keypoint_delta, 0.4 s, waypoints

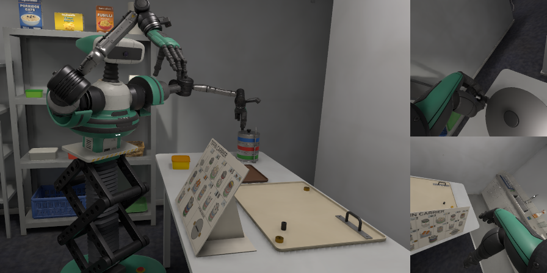R -111 37 1091, 0 100 0, 82 0 -57, 96, tips 15 -12 123, 21 106 124, 4 106 125, -13 107 122, -28 104 102. L 243 370 2043, -1 100 0, -20 0 -98, 8, tips 15 -33 124, 24 -56 125, 6 -56 125, -10 -43 56, -22 -42 51. Base. Camera 1312, 1 21 98, 100 -3 0

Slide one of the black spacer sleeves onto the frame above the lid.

L500501500499499496501499505t500502500i500497500m500497500r500500500l501500500
